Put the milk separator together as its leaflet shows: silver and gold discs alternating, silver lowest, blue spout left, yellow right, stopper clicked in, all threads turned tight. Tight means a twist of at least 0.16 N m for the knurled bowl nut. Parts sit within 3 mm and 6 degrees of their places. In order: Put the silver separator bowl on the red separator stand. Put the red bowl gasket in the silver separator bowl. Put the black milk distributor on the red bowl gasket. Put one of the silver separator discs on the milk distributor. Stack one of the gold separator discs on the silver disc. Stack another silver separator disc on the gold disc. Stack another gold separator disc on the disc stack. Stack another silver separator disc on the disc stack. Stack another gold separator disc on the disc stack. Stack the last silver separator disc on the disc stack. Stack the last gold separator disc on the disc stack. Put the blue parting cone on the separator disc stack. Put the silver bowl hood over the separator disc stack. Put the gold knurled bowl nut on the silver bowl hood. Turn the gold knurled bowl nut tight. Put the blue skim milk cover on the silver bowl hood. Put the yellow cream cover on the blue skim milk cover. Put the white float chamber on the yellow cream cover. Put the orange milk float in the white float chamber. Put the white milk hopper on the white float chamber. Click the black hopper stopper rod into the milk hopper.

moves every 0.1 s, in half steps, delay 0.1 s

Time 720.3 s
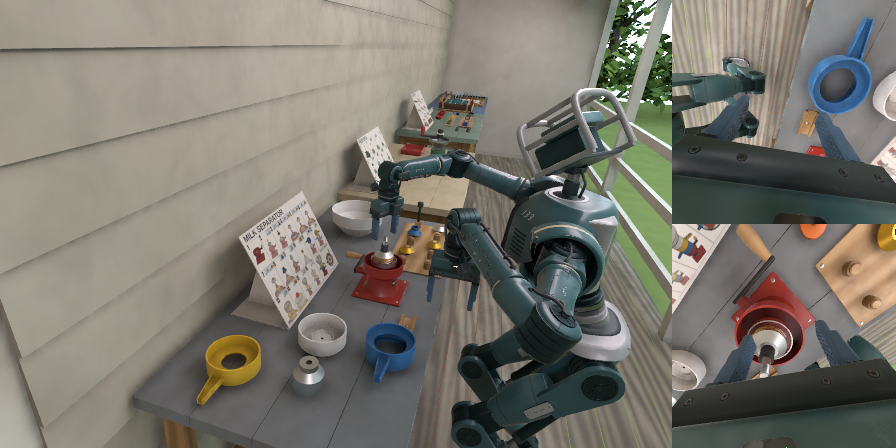C524 R548650579500600500576500565077e612598620 L577648472500600501405500532085e597613402

R531518595
R540534587
R548544580
R551552575e561518559
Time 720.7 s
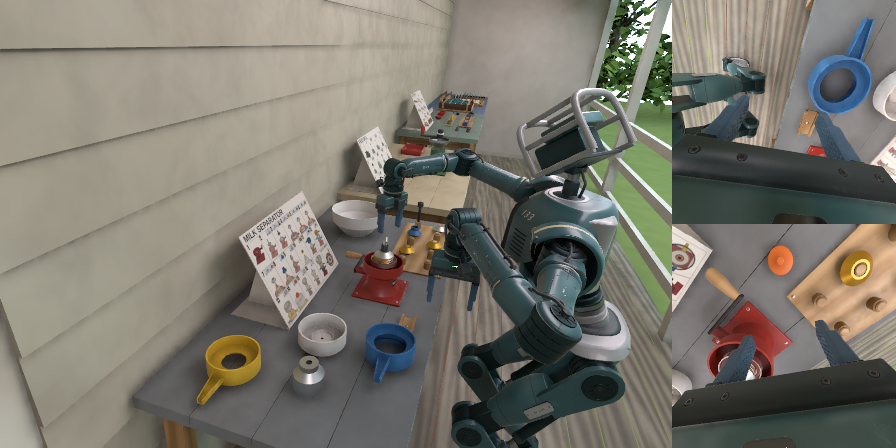C524 R556657599500600501576500565077e623602634 L577648472500600501405500532085e597613402

R551556569
R552556566
R553558568
R553560568
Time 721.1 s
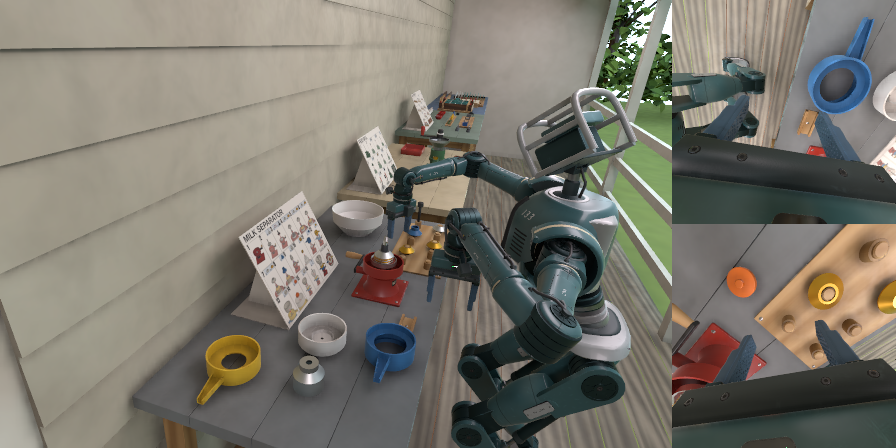C524 R568669614500600501576500565077e637607645 L577648472500600501405500532085e597613402

R551554562
R544548554
R530534538
R513514518
